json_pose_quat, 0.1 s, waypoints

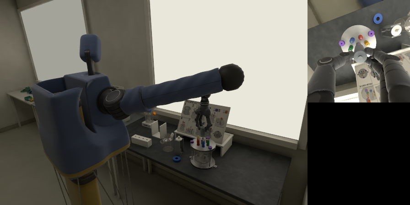R 662 -377 292, 0 3 -100, 25 97 3, 26, tips 0 -23 175, 15 25 178, -15 25 178. Base. Camera -448 -1109 954, 63 71 -33, 73 -68 -6
{"arm": {"position": [0.662, -0.377, 0.292], "rotation": [0.004, -0.124, -0.992, -0.014], "gripper": 0.026, "thumb": [0.000, -0.023, 0.175], "index": [0.015, 0.025, 0.178], "middle": [-0.015, 0.025, 0.178]}, "base": [0.000, 0.000, 0.000]}

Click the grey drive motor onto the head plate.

{"arm": {"position": [0.662, -0.377, 0.286], "rotation": [0.005, -0.125, -0.992, -0.011], "gripper": 0.011, "thumb": [0.000, 0.013, 0.156], "index": [0.015, -0.008, 0.163], "middle": [-0.015, -0.007, 0.164]}}
